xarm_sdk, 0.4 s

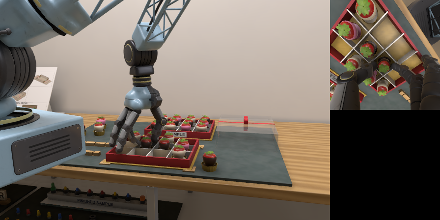R 521 -1 63, 2 -2 -100, -90 43 -2, 38, tips 0 -33 176, 30 103 172, 0 28 178, -30 103 172. Camera -206 -567 353, 81 54 -21, 55 -83 -2
arm.set_servo_cartesian([521.5, -1.1, 63.3, -178.7, -0.4, -115.8])
arm.set_gripper_position(213)
arm.move_thumb(0.0, -33.2, 175.9)
arm.move_index(30.3, 103.2, 172.4)
arm.move_middle(0.0, 28.3, 178.3)
arm.move_ring(-30.3, 102.6, 172.0)

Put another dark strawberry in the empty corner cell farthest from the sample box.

arm.set_servo_cartesian([523.4, 22.9, 95.9, -178.9, -0.2, -115.7])
arm.set_gripper_position(310)
arm.move_thumb(0.0, -40.8, 176.0)
arm.move_index(30.3, 123.0, 158.5)
arm.move_middle(0.0, 38.4, 178.3)
arm.move_ring(-30.3, 122.0, 159.1)
